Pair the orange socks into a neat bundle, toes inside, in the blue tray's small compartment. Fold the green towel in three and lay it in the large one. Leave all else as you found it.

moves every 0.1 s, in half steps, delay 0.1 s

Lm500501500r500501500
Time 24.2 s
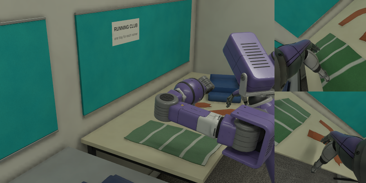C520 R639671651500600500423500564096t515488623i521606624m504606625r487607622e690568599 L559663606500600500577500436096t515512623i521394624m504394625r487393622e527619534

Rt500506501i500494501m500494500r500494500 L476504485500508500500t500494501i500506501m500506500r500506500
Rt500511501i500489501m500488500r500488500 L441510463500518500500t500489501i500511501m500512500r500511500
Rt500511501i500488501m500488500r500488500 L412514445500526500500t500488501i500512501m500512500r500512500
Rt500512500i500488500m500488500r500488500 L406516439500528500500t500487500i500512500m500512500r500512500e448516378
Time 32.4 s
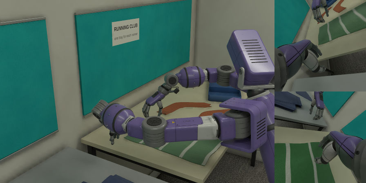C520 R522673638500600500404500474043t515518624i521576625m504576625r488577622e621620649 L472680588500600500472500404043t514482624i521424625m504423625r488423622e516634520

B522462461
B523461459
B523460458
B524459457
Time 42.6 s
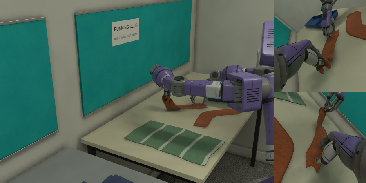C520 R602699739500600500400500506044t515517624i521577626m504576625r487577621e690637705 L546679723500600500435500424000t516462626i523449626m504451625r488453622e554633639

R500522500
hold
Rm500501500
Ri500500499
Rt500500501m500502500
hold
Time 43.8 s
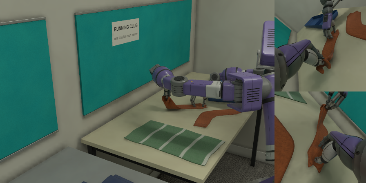C520 R601702739500600500400500506038t515520625i521574626m504574625r487573621e689639704 L546679723500600500435500424000t516462626i523449626m504451625r488453622e554633639

R496508501i500493500m500495500r500495500
R496508501t500503500i500494500m500495500
R498508500t500503500i500493499m500495500r500495500
R498508500t500503500i500493499m500495500r500496500
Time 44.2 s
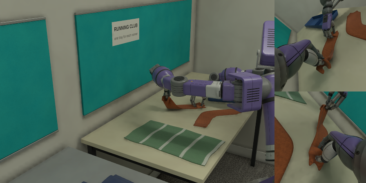C520 R600702739499600500400499506028t515524624i521568626m504568625r487568621e688640704 L546679723500600500435500424000t516462626i523449626m504451625r488453622e554633639

R496508501t500504500i500494500m500495500r500496500
Rt500504500i500496500m500495500r500496500
R496508499t500504500i500495500m500495500r500496500
R496508499t500505500i500495500m500496500r500496500
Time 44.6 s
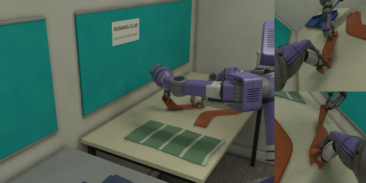C520 R600702739500600500400500506019t515528624i521561625m504562625r487563621e686640703 L546679723500600500435500424000t516462626i523449626m504451625r488453622e554633639

R494508501t500505500i500495500m500496500r500495500
R496508501t500505500i500495500m500496500r500495500
R496508501t500505500i500495500m500496500r500495500
R496508499t500505500i500495500m500496500r500495500
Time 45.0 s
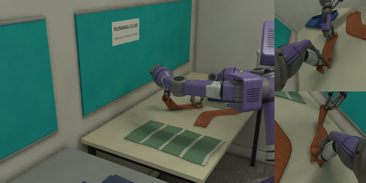C520 R599702739500600500400500506008t515532624i521555626m504556625r487557621e685640703 L546679723500600500435500424000t516462626i523449626m504451625r488453622e554633639

R496508499t500506500i500495499m500496500r500495500e494514497
Rt500506500i500494499m500496501r500495500
R500502500t500503500m500496501r500495500
R500474500t501502499m500495500r500495500
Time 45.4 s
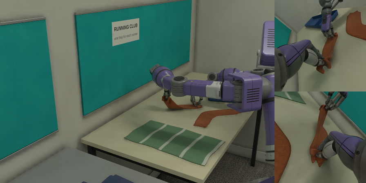C520 R598702739500600500400500506000t514535625i522550626m504551626r487550622e684641702 L546679723500600500435500424000t516462626i523449626m504451625r488453622e554633639

R502438500t501510497m500498498
R504412503t502519494i498492497m500496497
R511414511500504500500t503527490i498487494m500495496
R526428527500510500500t503527490i498485494
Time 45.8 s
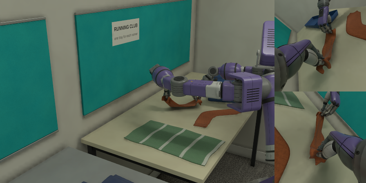C520 R599689740500600500400500507000t514537625i521550626m504550625r487547622e686636704 L546679723500600500435500424000t516462626i523449626m504451625r488453622e554633639

R537446540500514500500m501494497e528462513
R530470530498512500500m501493497
Rt503526489
Ri495485493m501492496
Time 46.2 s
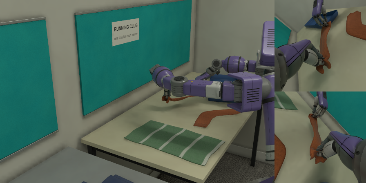C520 R604679746500600500401500515000t514539625i524550626m504550625r487547622e691628706 L546679723500600500435500424000t516462626i523449626m504451625r488453622e554633639

hold
R500500500
Ri494487494
hold
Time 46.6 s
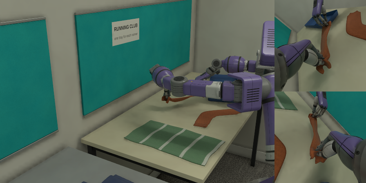C520 R604679746500600500401500515000t514539625i526548625m504550626r487547622e691628706 L546679723500600500435500424000t516462626i523449626m504451625r488453622e554633639

hold
Ri497485493
hold
hold
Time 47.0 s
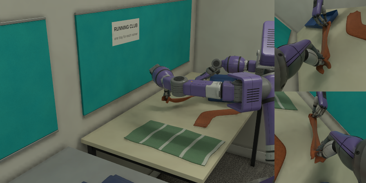C520 R604679746500600500401500515000t514540625i525549625m504551626r487547622e691628706 L546679723500600500435500424000t516462626i523449626m504451625r488453622e554633639

Ri494487494
Ri493488495
hold
Ri498485493
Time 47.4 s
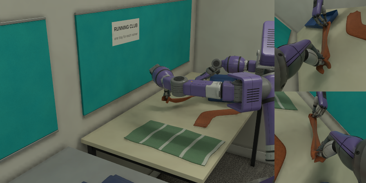C520 R604679746500600500401500515000t512540625i520549625m504551626r487547622e691628706 L546679723500600500435500424000t516462626i523449626m504451625r488453622e554633639

hold
hold
hold
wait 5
R541486503500506500500 L538486515500504500500
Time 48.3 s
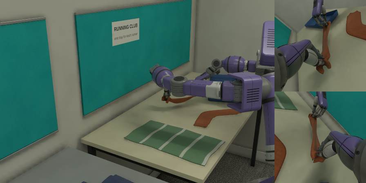C520 R604679746500600500401500515000t512540625i521549625m504551626r487547622e691628706 L546679723500600500435500424000t516462626i523449626m504451625r488453622e554633639

R581472506500510500500 L576472531500510500500
R608468510500514500500 L602466540500514500500
R608474507500514500500e614470508 L600474538500514500500
R606482507500514500500e607472501 L596484538500514500500
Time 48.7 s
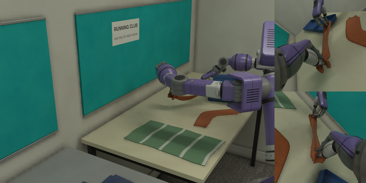C520 R620675747500600500402500522000t512540625i521549625m504551626r487547622e713623710 L562674730500600500430500429000t516462626i523449626m504451625r488453622e557632644

R606488507498514500500 L598490538500514500500
R608492508498514498500 L602492540500514500500e532490544
R608494507498514498500 L600494540500514500500
R606496507500514498500 L598494538500514500500
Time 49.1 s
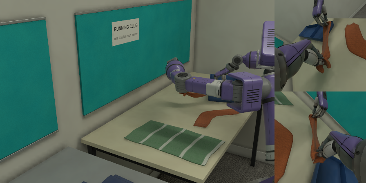C520 R642672749500600500405500532000t512540625i521549625m504551626r487547622e734621708 L582672738500600500423499436000t516462626i523449626m504451625r488453622e564630654

R606496507500514500500e589498471 L600496538502514498500
R608498508500516500500e586494465 L600498540502514500500
R600498508498514500500 L591498537500514500500
R561500504498508498500 L559498523
